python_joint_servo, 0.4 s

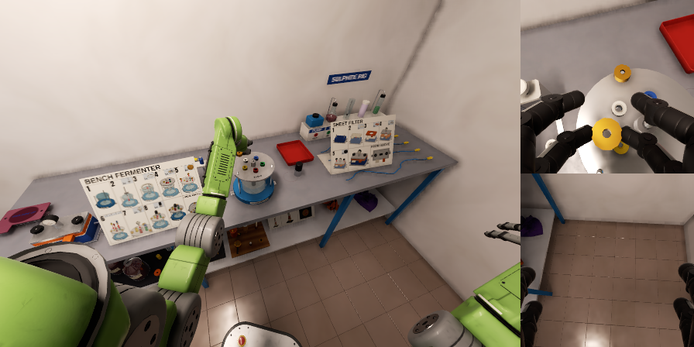R joints 49 -3 74 67 130 128 -131, 423 -611 1120, 33 -47 -82, -82 -57 0, 126, tips 18 -74 147, 18 74 147, -18 74 147, -18 -74 147. L joints 2 13 66 44 145 99 -114, 725 246 1091, 63 11 -77, 18 -98 0, 42, tips 18 29 147, 18 -29 147, -18 -19 146, -18 19 146. Torso joints 730. Base. Camera 110 18 1580, 70 15 -70, 21 -98 0
right.servo_j([0.849, -0.058, 1.289, 1.164, 2.277, 2.237, -2.292])
right.gripper.move(0.126)
right.move_thumb(0.018, -0.074, 0.147)
right.move_index(0.018, 0.074, 0.147)
right.move_middle(-0.018, 0.074, 0.147)
right.move_ring(-0.018, -0.074, 0.147)
left.servo_j([0.041, 0.223, 1.145, 0.759, 2.526, 1.729, -1.983])
left.gripper.move(0.042)
left.move_thumb(0.018, 0.029, 0.147)
left.move_index(0.018, -0.029, 0.147)
left.move_middle(-0.018, -0.019, 0.146)
left.move_ring(-0.018, 0.019, 0.146)
torso.move(0.730)
base.move(0.000, 0.000, 0.000)

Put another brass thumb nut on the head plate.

right.servo_j([0.850, -0.057, 1.289, 1.163, 2.277, 2.238, -2.293])
left.servo_j([0.040, 0.222, 1.147, 0.760, 2.524, 1.731, -1.984])
left.gripper.move(0.041)
left.move_thumb(0.018, 0.029, 0.146)
left.move_index(0.018, -0.029, 0.146)
left.move_middle(-0.018, -0.003, 0.141)
left.move_ring(-0.018, 0.004, 0.140)
base.move(-0.007, 0.006, 0.000)
